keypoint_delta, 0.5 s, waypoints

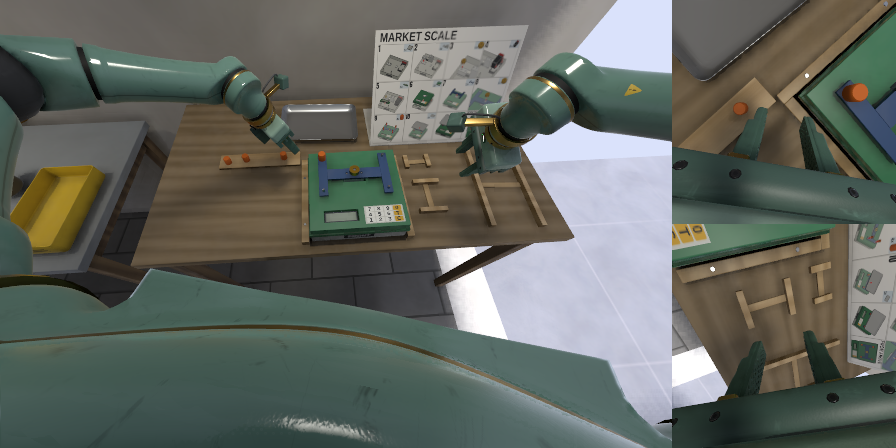R 285 381 346, 3 94 34, -8 -33 94, 44. L -127 455 471, 29 92 25, 64 1 -77, 38. Base. Camera 570, 0 90 45, 100 0 0

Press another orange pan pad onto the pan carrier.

R500500500 L448537531497501508489501501
